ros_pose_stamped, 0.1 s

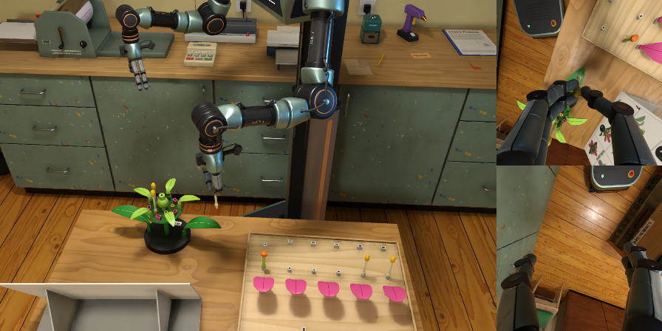R 481 -330 243, 0 0 -100, 0 100 0, 126, tips 0 -75 146, 12 74 147, -12 74 147. L 462 375 237, -5 -6 -100, 13 99 -6, 1, tips 0 10 145, 12 -9 147, -12 -8 147. Base. Camera 822 1311 1111, -35 -70 -62, -90 44 0
right_pose: {position: {x: 0.4807, y: -0.3297, z: 0.2434}, orientation: {x: 0.000, y: -1.000, z: 0.000, w: 0.001}}
right_gripper: {position: 0.1261}
right_thumb: {thumb_x: 0.0000, thumb_y: -0.0749, thumb_z: 0.1456}
right_index: {index_x: 0.0115, index_y: 0.0736, index_z: 0.1467}
right_middle: {middle_x: -0.0115, middle_y: 0.0736, middle_z: 0.1467}
left_pose: {position: {x: 0.4619, y: 0.3746, z: 0.2366}, orientation: {x: -0.065, y: -0.997, z: 0.031, w: 0.024}}
left_gripper: {position: 0.0014}
left_thumb: {thumb_x: 0.0000, thumb_y: 0.0101, thumb_z: 0.1454}
left_index: {index_x: 0.0115, index_y: -0.0086, index_z: 0.1467}
left_middle: {middle_x: -0.0115, middle_y: -0.0081, middle_z: 0.1470}
base: {forward: 0.0000, left: 0.0000, turn_left: 0.000}

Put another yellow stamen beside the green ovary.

right_pose: {position: {x: 0.4808, y: -0.3299, z: 0.2432}, orientation: {x: 0.000, y: -1.000, z: 0.000, w: 0.001}}
left_pose: {position: {x: 0.5047, y: 0.3273, z: 0.2545}, orientation: {x: -0.165, y: -0.986, z: 0.031, w: 0.021}}
left_gripper: {position: 0.0000}
left_thumb: {thumb_x: 0.0000, thumb_y: 0.0066, thumb_z: 0.1441}
left_index: {index_x: 0.0115, index_y: -0.0055, index_z: 0.1448}
left_middle: {middle_x: -0.0115, middle_y: -0.0045, middle_z: 0.1450}
base: {forward: 0.0000, left: 0.0001, turn_left: 0.000}
